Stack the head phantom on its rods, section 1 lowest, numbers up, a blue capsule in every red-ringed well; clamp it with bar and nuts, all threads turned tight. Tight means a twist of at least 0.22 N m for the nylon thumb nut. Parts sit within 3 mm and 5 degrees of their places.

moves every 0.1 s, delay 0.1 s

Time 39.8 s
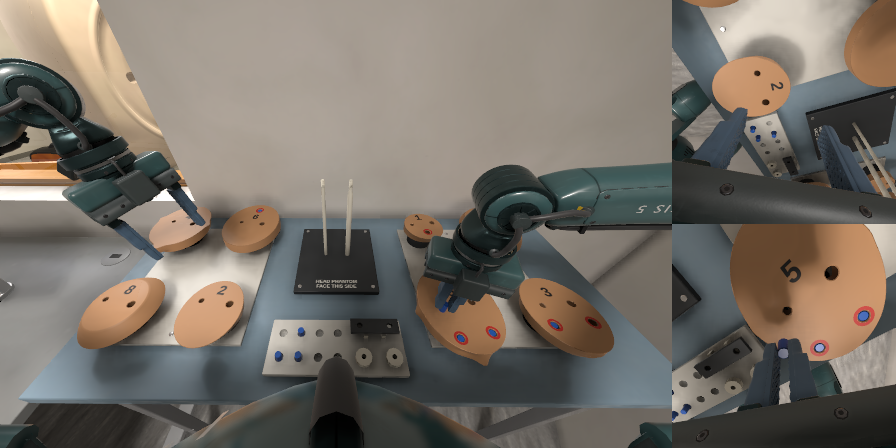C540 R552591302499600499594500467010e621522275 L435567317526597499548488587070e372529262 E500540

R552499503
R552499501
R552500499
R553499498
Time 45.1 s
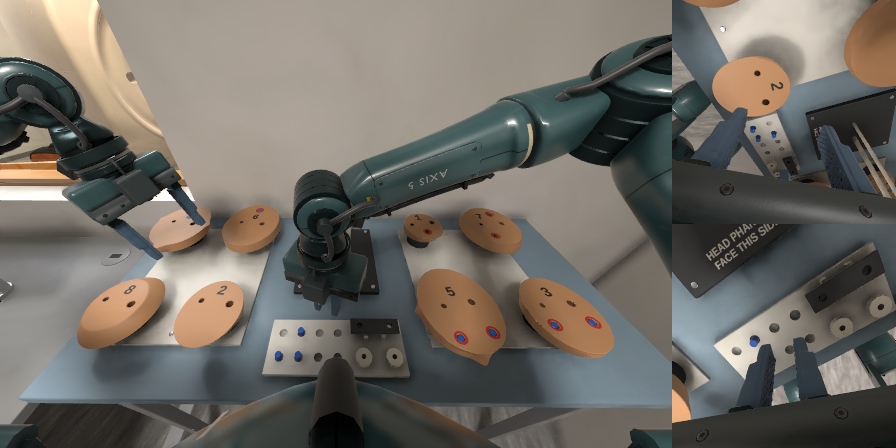C540 R491594300501600499594499467020e562514307 L435567318526597499548488587070e372529262 E500540

R474520499
R485524499
R493524500
R498520500
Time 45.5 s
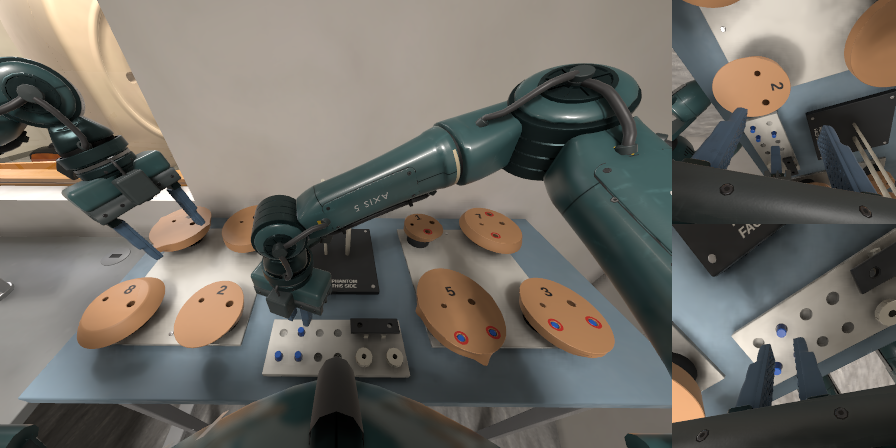C540 R483603299501600499594499467020e552520309 L435567318526597499548488587070e372528262 E500540

R500511500
hold
hold
R500500501
R500501501
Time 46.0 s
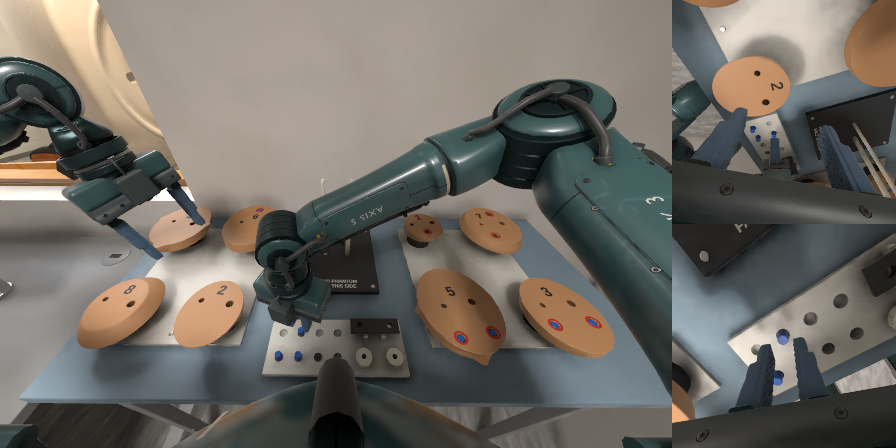C540 R483606299500600499594499467020e552521309 L435567318526597499548488587070e372528262 E500540

R500508500
R499514500
R499516500500501501500
R500515500
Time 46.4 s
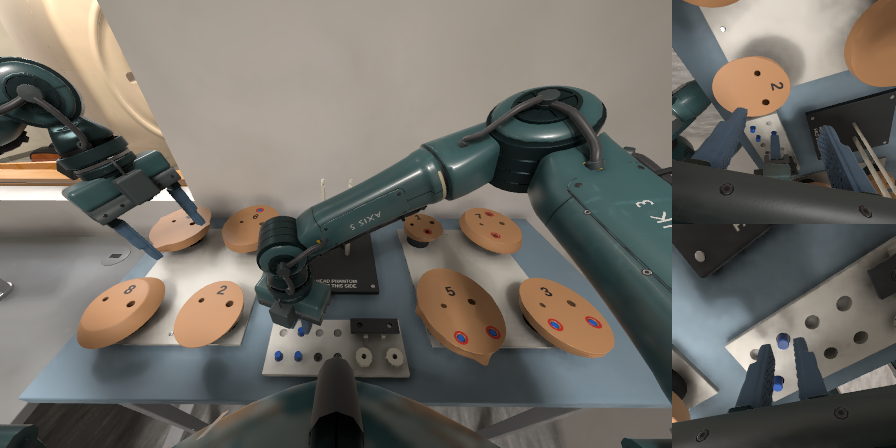C540 R483610300500600499594499467020e551524310 L435567317526597499548488587070e372528262 E500540

R500510499
hold
R500500500
R500500500500500500480
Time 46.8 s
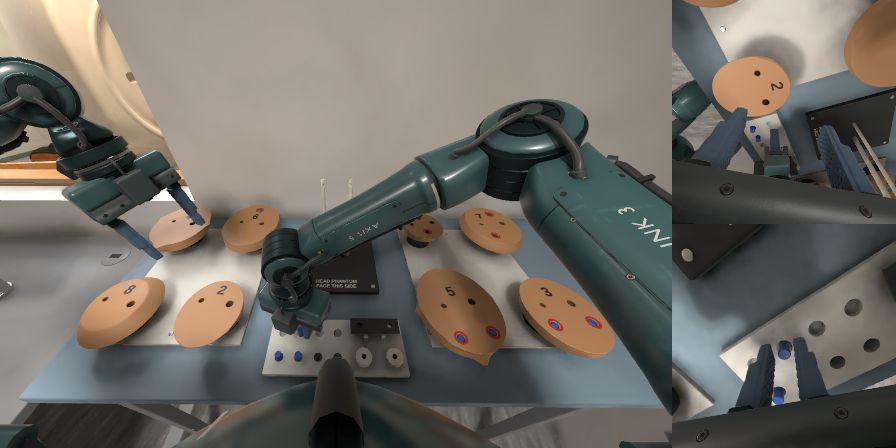C540 R482613299500600499594500466020e550526310 L435567318526597499548488587070e372528262 E500540

hold
hold
hold
hold
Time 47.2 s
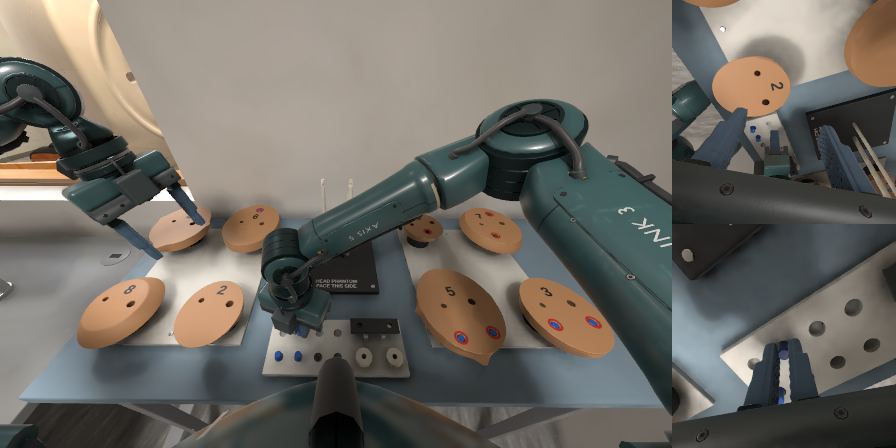C540 R482613299500600499594500466010e550526310 L435567318526597499548488587070e372528262 E500540

hold
R500490500
R501479501
R504468502
R510461505500499499500
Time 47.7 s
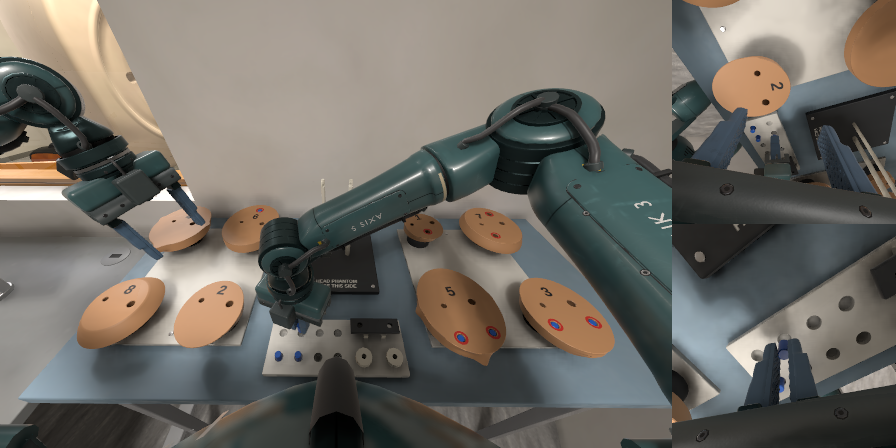C540 R483607300500600499594500466010e551523310 L435567318526597499548488587070e372528262 E500540

R520463511e525478494
R531471516e535482493
R539482520 L500500500
R543492523
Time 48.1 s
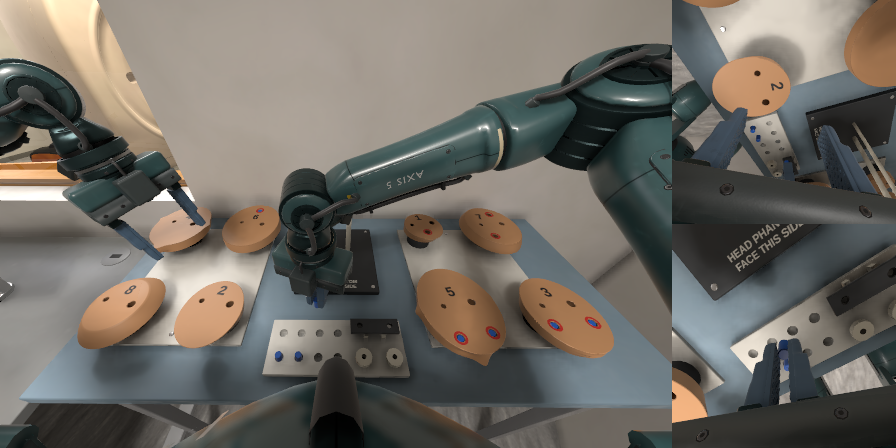C540 R496592307500600499594500467010e568514307 L435567317526597499548488587070e372529262 E500540

R544498524
R545499525
R544499526
R543499527e533503487
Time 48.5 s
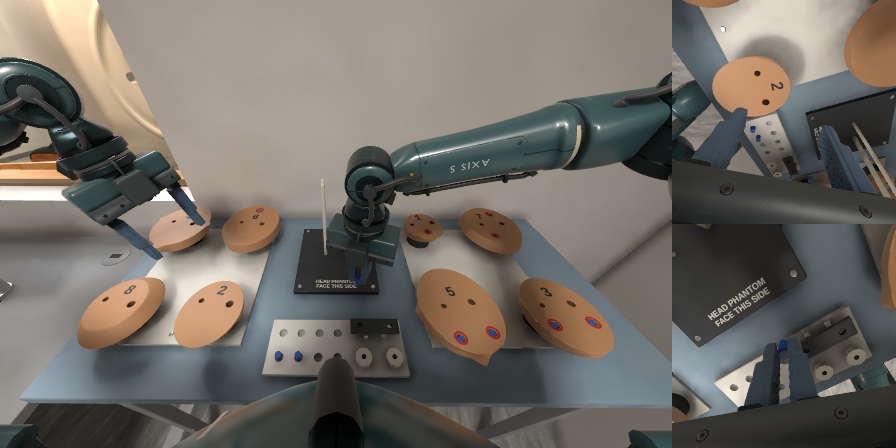C540 R512591316500600499594500467010e582516304 L435567317526597499548488587070e372529262 E500540

R542499529e529503487
R540499531e526506488
R540500533e521507490
R539499533
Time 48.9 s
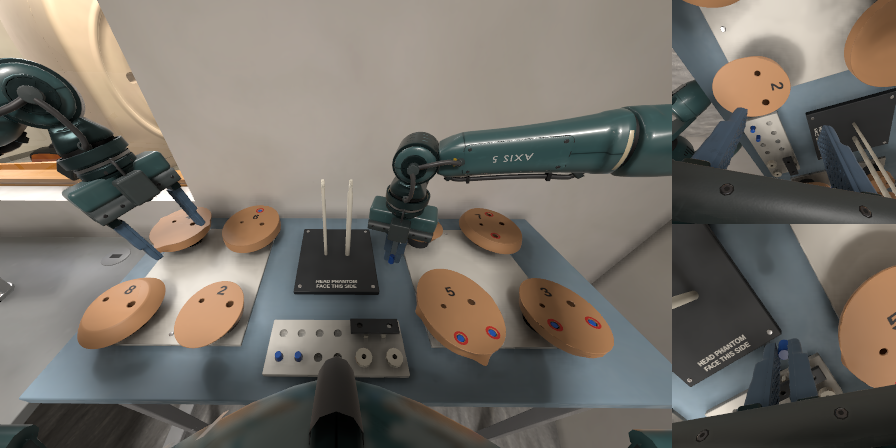C540 R533591332500600499594500467010e598519297 L435567317526597499548488587070e372529262 E500540

R536498535
R535499537
R534499537
R533499536
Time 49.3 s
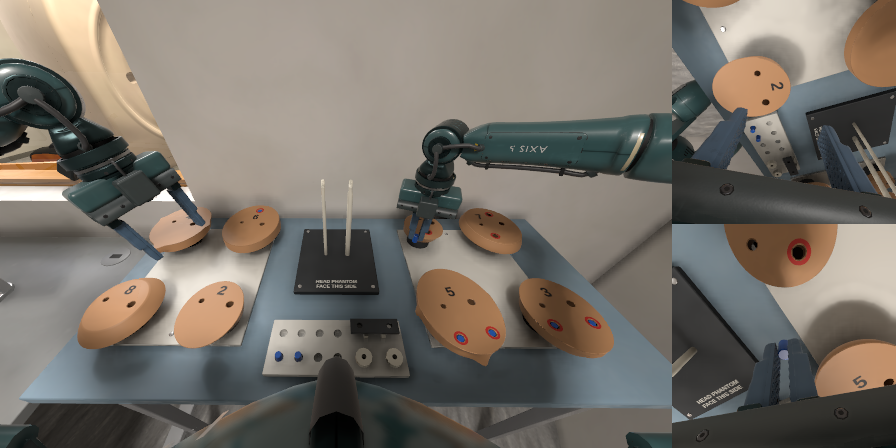C540 R546591346500600499594500467010e601522296 L435567317526597499548488587070e372529262 E500540

R529501532
R524504527
R514510517
R506514508
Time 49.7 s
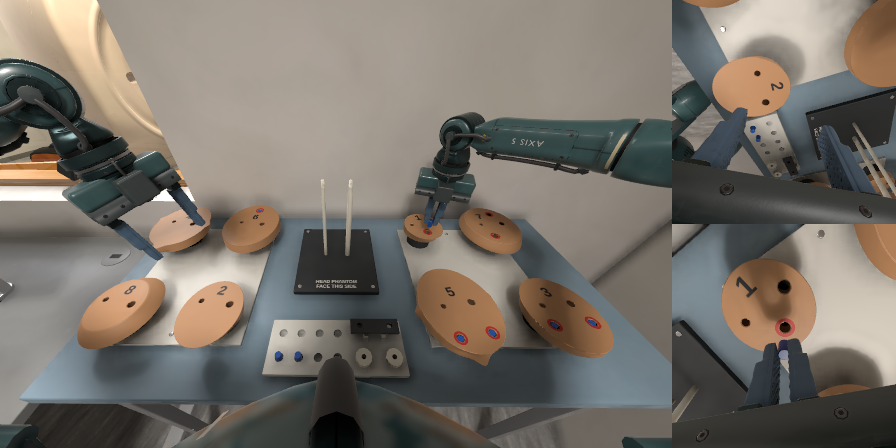C540 R558593360500600499594500467010e600526298 L435567317526597499548488587070e372529262 E500540

R503510503
hold
hold
hold
R498501499
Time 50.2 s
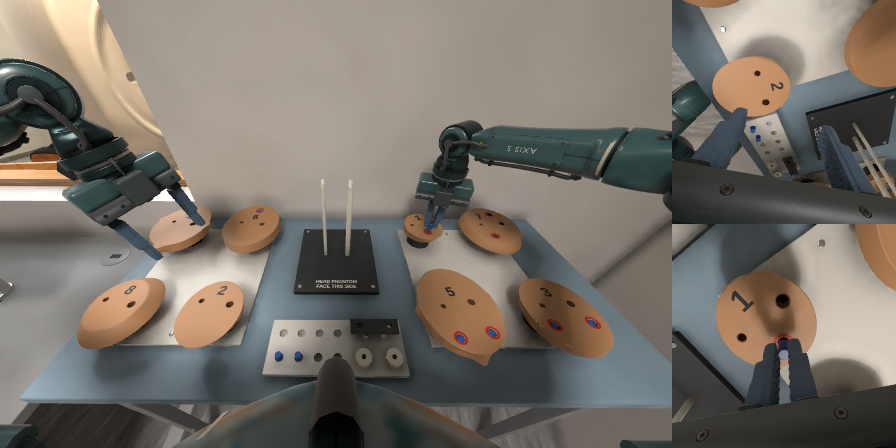C540 R559595361500600499594500467010e600527298 L435567317526597499548488587070e372529262 E500540

R498503498
R499505498
R500507499e499498500
R500510500e498502502
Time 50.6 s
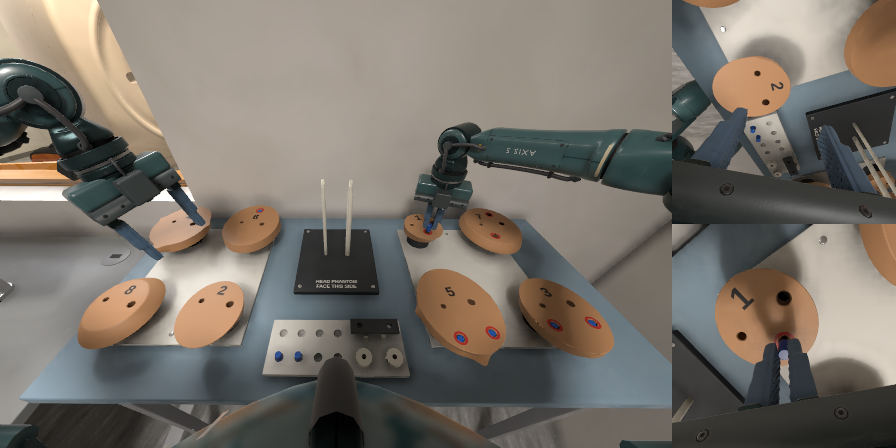C540 R559596360500600499594500467010e600528298 L435567317526597499548488587070e372529262 E500540

R499510501500500500510e499504501
R500508500
hold
hold
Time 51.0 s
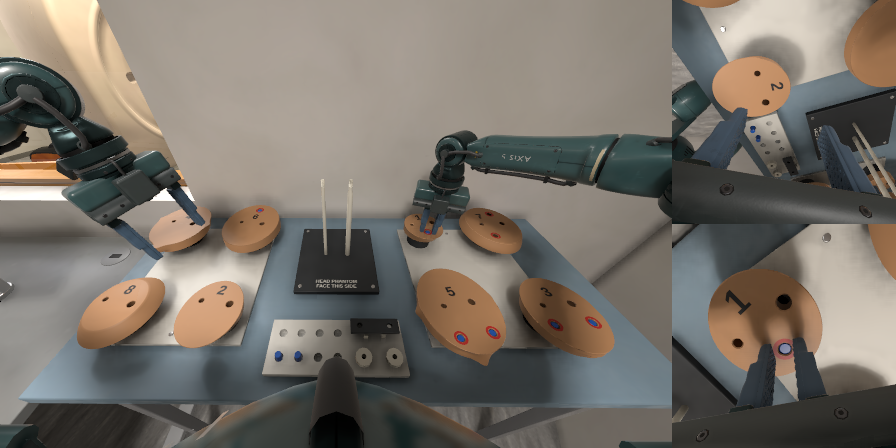C540 R558600360500600499594500467020e600528299 L435567317526597499548488587070e372529262 E500540

hold
hold
R500489500
R498480499
R490481492
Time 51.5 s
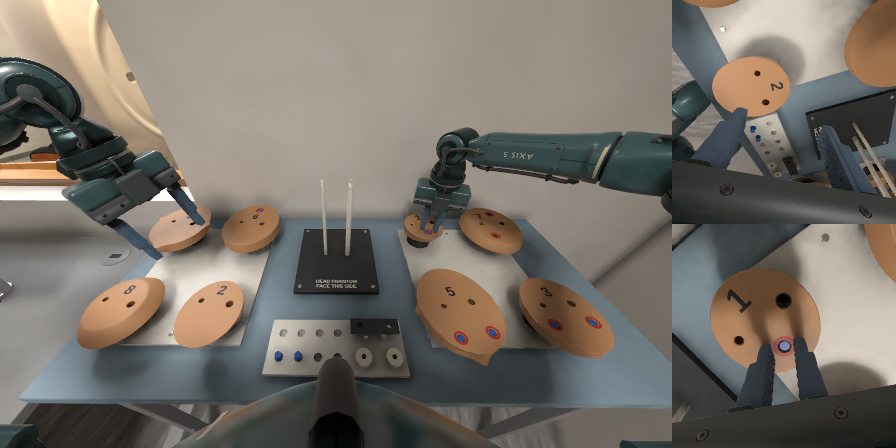C540 R558596360500600499594500467020e600527298 L435567317526597499548488587070e372529262 E500540

R481487483
R471493474
R463498466
R460500464e494490501
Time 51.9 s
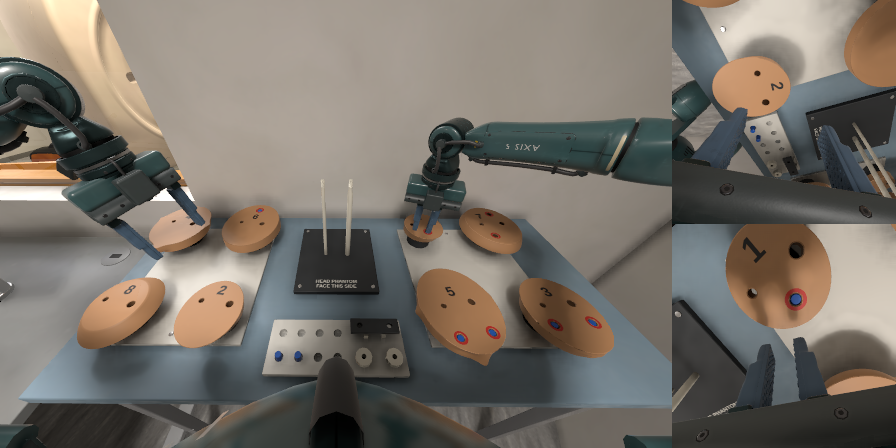C540 R549592351500600500594500467020e600524297 L435567317526597499548488587070e372529262 E500540

R459500463
R460500463
R459500463
R459500464
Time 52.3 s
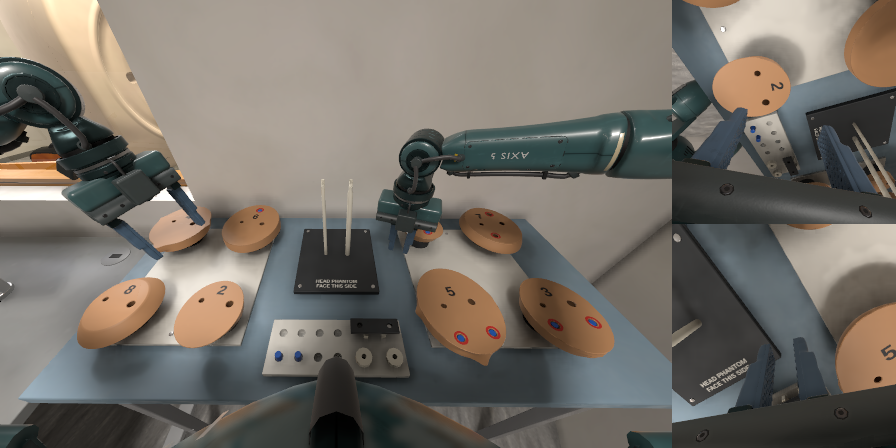C540 R531592334501600500594499467020e596520299 L435567317526597499548488587070e372529262 E500540

R459500463
R459500463e472490510
R459500463e469489509
R459500463
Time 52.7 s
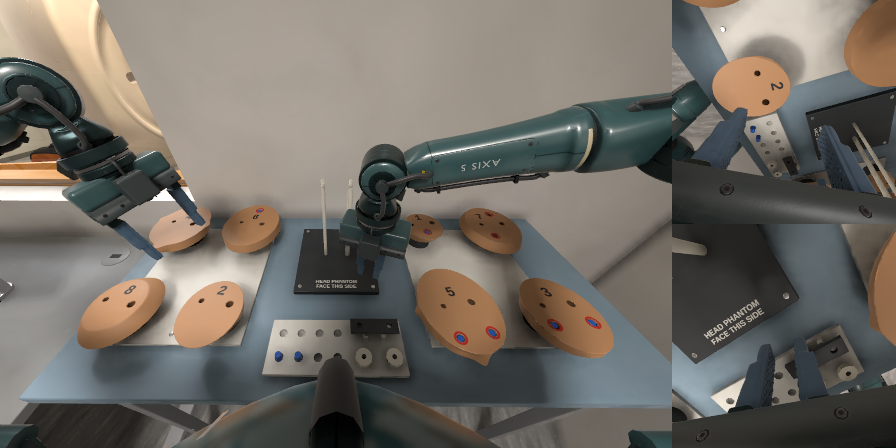C540 R511592315501600500594499467020e582515304 L435567317526597499548488587070e372529262 E500540

R460500463
R460500464
R460501464
R463506466
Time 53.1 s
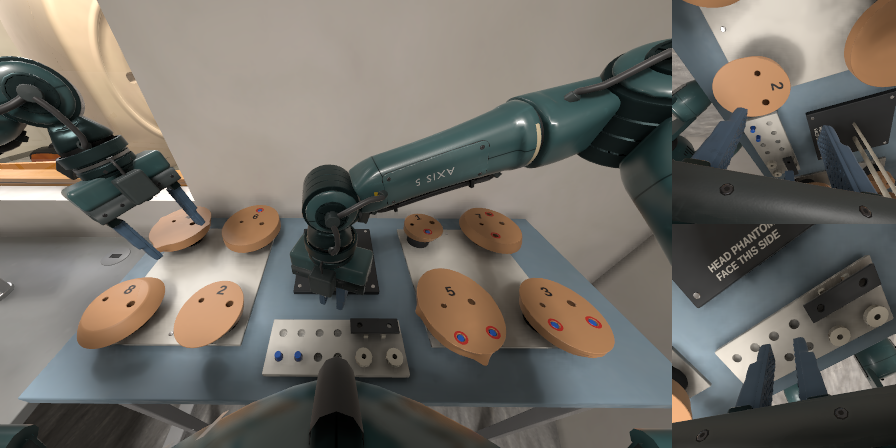C540 R496592301501600500594499467020e570513306 L435567317526597499548488587070e372528262 E500540

R468512470e460500502
R477519479
R486524488
R494525495
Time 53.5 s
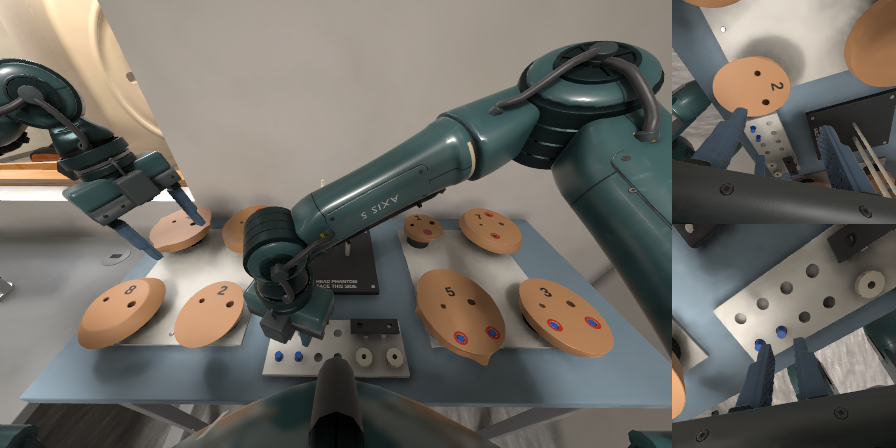C540 R484601289501600499594499467020e550516308 L435567317526597499548488587070e372529262 E500540

R498521499
R500513499
R500504500
hold
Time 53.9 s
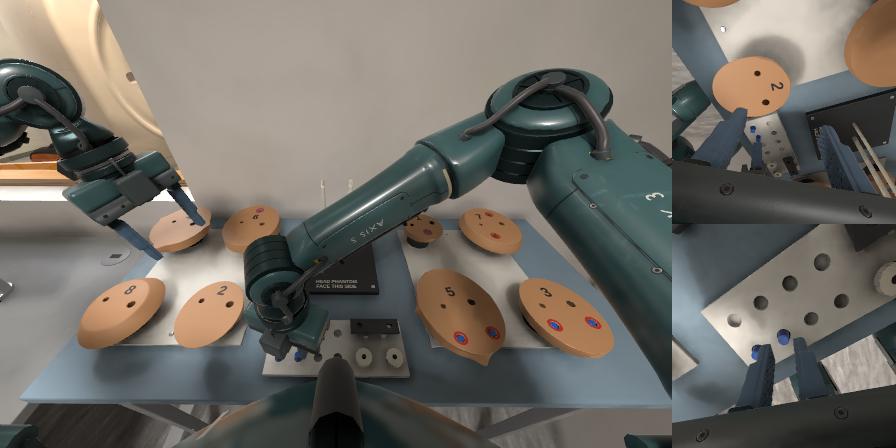C540 R483606288500600499594499467020e548519308 L435567317526597499548488587070e372529262 E500540

hold
R500507500
R500514500
R499516500
R499514500
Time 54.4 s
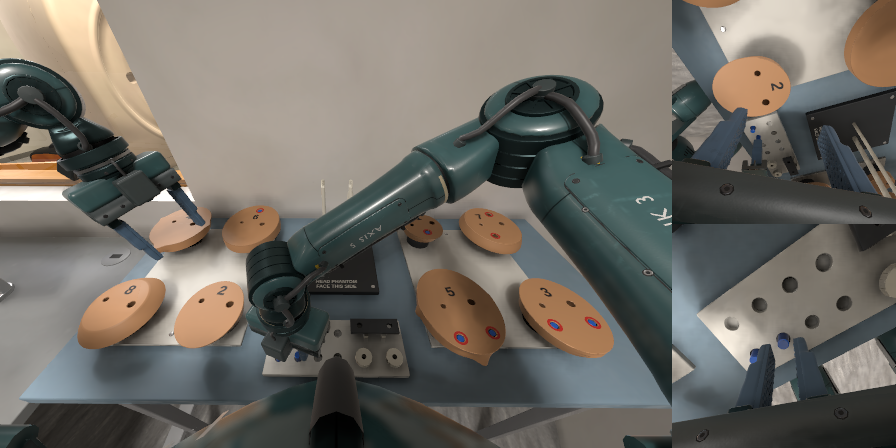C540 R483610288500600499594499467020e547522309 L435567317526597499548488587070e372529262 E500540

R500509500500501500500
hold
hold
R500499500500500500480
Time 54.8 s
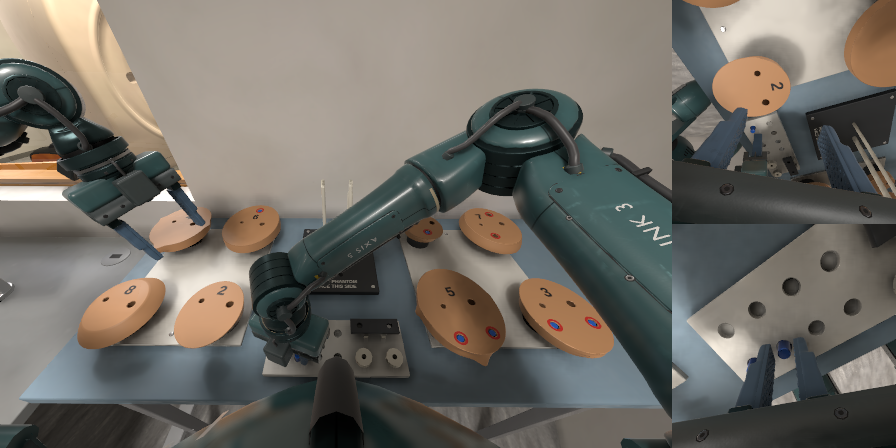C540 R483613288501600499594499466020e546523309 L435567317526597499548488587070e372529262 E500540

hold
R500500500
hold
hold
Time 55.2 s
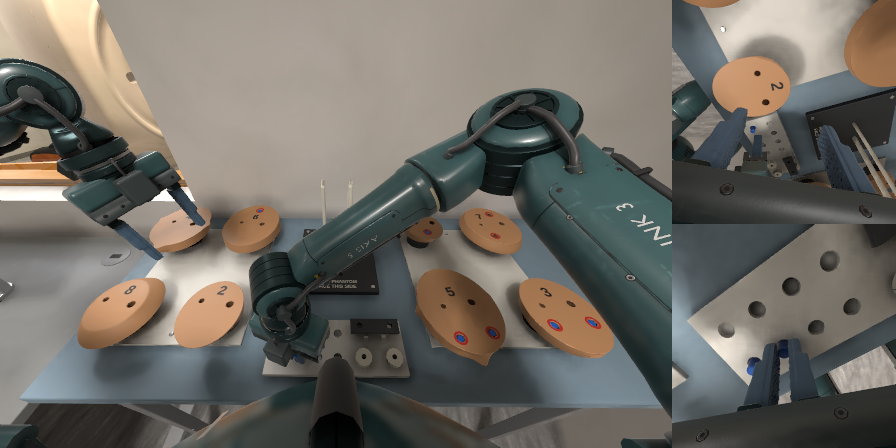C540 R483613288500600499594499466010e546523309 L435567317526597499548488587070e372529262 E500540

hold
R500491500
R501479501
R505466503
R511460505500499500500
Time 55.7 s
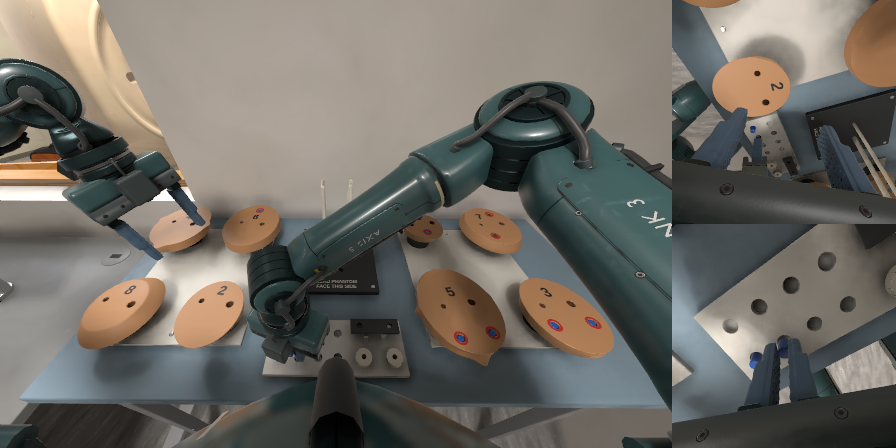C540 R483607289500600499594499466010e550519308 L435567317526597499548488587070e372529262 E500540

R522464512e532479494
R533472518e541484493
R540484522e546493493
R544494525
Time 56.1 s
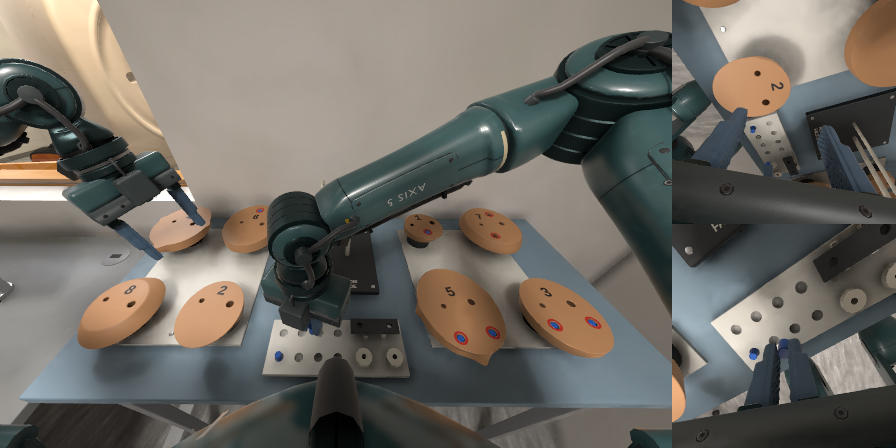C540 R494592295500600499594500467010e568512306 L435567317526597499548488587070e372529262 E500540

R546499526
R545500525
R545500525
R546499526e541504482
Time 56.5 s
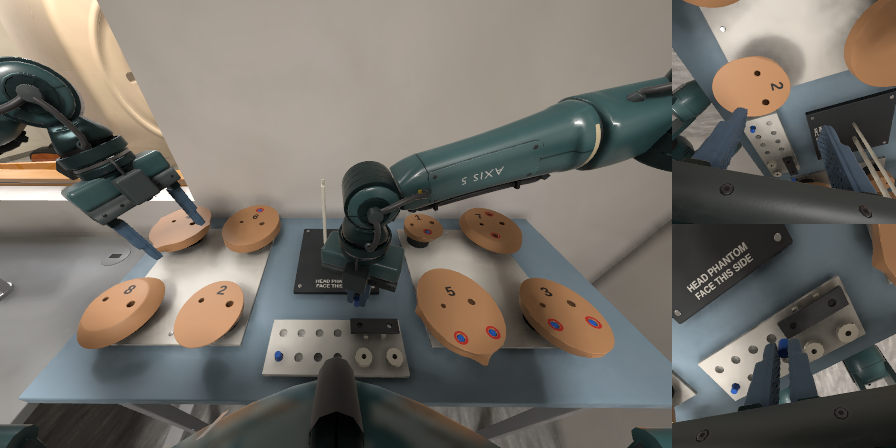C540 R514592307500600499594500467010e589515301 L435567318526597499548488587070e372529262 E500540

R546499526e537504481
R545499525e533506481
R546499525
R546499526
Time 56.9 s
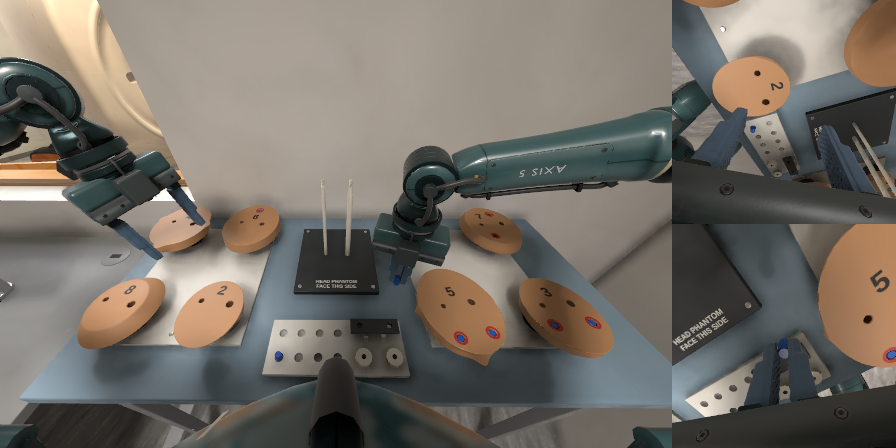C540 R531591317500600499594500467010e601517294 L435567318526597499548488587070e372529262 E500540

R545499526
R546499525
R546499525
R545500525e513504487
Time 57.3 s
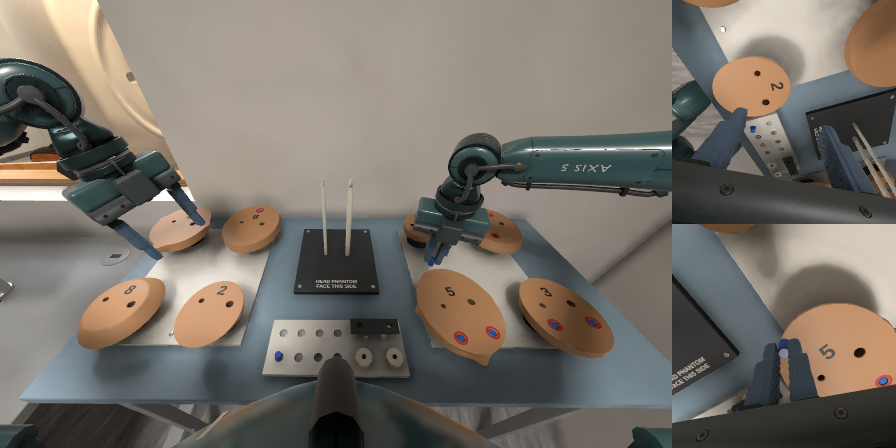C540 R551591328500600499594500467010e612521286 L435567317526597499548488587070e372529262 E500540

R545500525
R546499526
R546499526
R546499525
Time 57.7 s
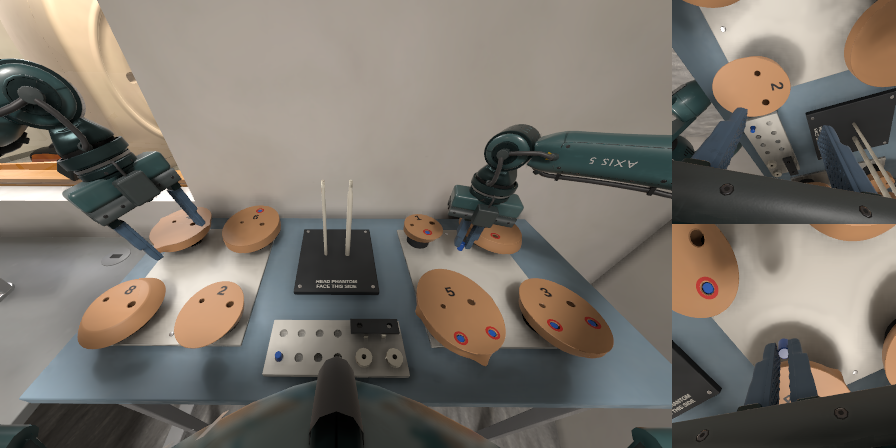C540 R574591342500600499594500467010e618525281 L435567317526597499548488587070e372529262 E500540

R545499525
R544499525
R539501522e495500506
R532504518e494501508
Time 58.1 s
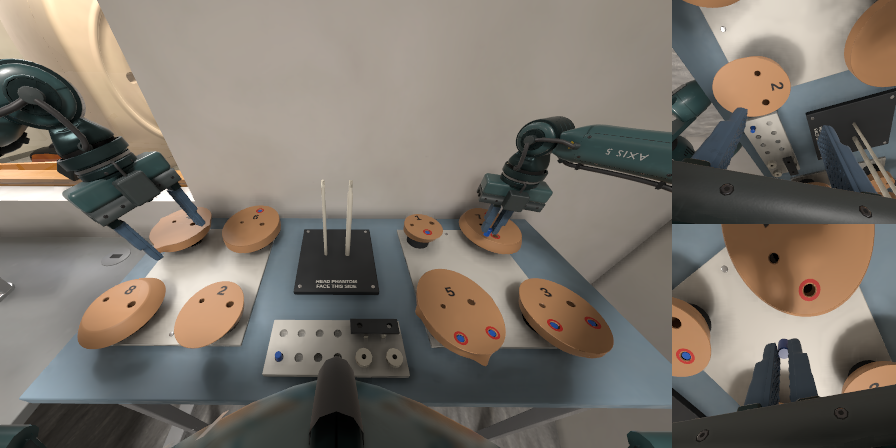C540 R592590352499600499594500467010e618527282 L435567317526597499548488587070e372529262 E500540

R521509512
R510514506
R503510503
hold
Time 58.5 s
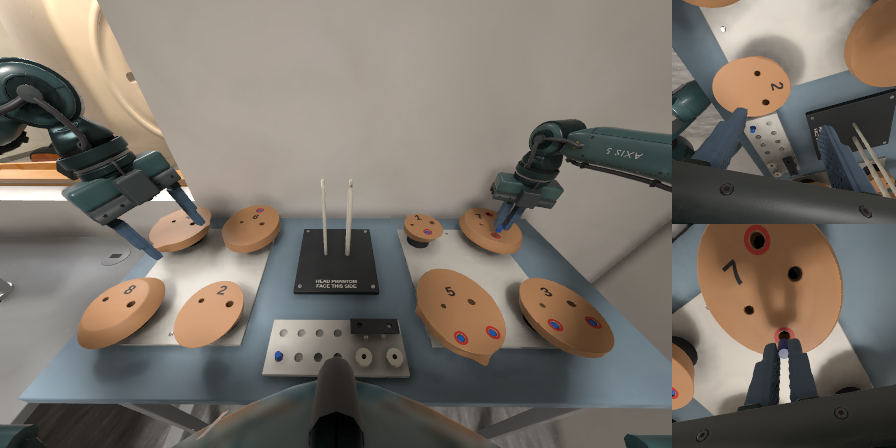C540 R601594357500600499594500467010e616528284 L435567317526597499548488587070e372529262 E500540

hold
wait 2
R500501499
R500503498
R500506499
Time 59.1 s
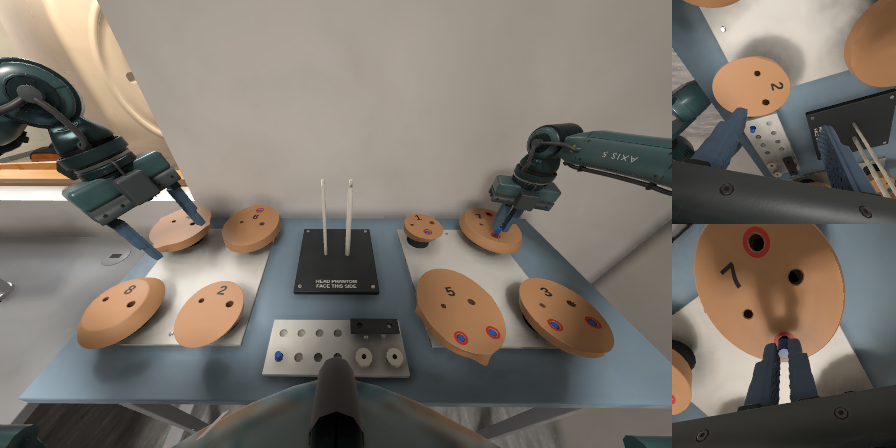C540 R601595357500600500594500467010e616529284 L435567317526597499548488587070e372529262 E500540

R500508500
R500510500
R500511500500500500510
R500508500
